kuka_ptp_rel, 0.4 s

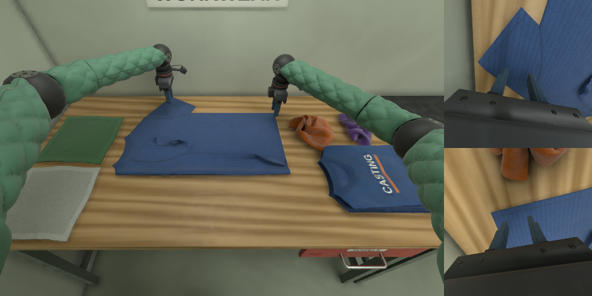R joints 65 33 -69 72 70 -92 -55, 930 -245 869, -7 0 -100, -100 0 7, 40. L joints 80 26 -94 52 88 -78 -62, 1023 250 872, -3 0 -100, -100 -1 3, 40. Torso joints 747. Base. Head 0 48. Camera 148 -1 1503, 66 0 -75, 0 -100 0

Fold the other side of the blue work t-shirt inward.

R: PTP_REL {A1 0.48, A2 -5.16, A3 -0.69, A4 -11.38, A5 -1.21, A6 3.53, A7 -5.61}
L: PTP_REL {A1 -2.18, A2 -4.63, A3 0.56, A4 -9.50, A5 -0.35, A6 2.51, A7 -4.73}
